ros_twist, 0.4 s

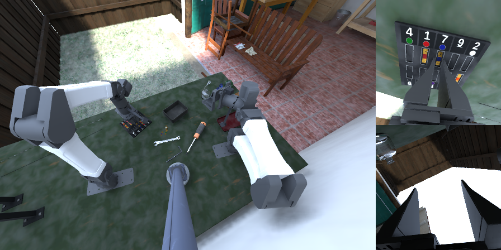R 288 -235 986, 84 50 -22, -47 86 20, 75. L 325 158 868, 7 5 -100, -56 83 0, 12. Camera -96 -18 1478, 48 -13 -87, -27 -96 0

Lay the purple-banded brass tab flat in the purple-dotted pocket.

right_twist: {linear: {x: 0.000, y: 0.000, z: 0.000}, angular: {x: 0.00, y: 0.00, z: 0.00}}
right_gripper: {position: 0.075}
left_twist: {linear: {x: -0.037, y: -0.056, z: 0.070}, angular: {x: -0.02, y: 0.03, z: -0.46}}
left_gripper: {position: 0.012}
